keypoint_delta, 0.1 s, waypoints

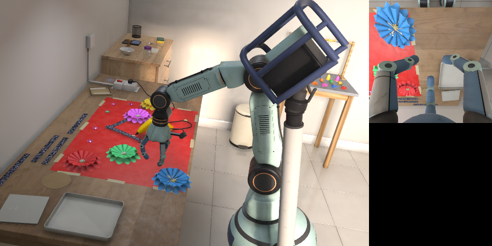R -12 762 1181, 0 100 0, -59 0 -81, 55, tips 0 -36 147, 31 18 146, -30 18 146. Base. Camera 1722, 6 45 89, 99 -13 0

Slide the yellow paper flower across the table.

R500500501503501502497500496t500500500i500500500m500500500 B500493500
